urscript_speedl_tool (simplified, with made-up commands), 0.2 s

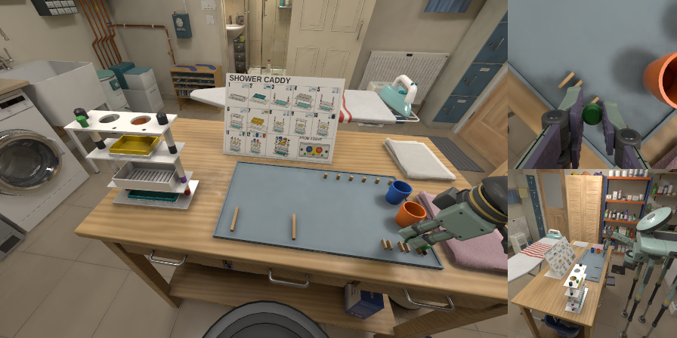R 371 417 234, -15 97 20, 80 0 59, 16. Base. Head 8 42. Camera 493, 0 68 74, 100 0 0

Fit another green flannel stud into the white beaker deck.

speedl(in_tool([0.142, -0.098, -0.090, 0.05, -0.03, -0.11]), a=5)
rq_move(242)
set_base([0.000, 0.000, 0.00])
set_head([0.00, 0.00])
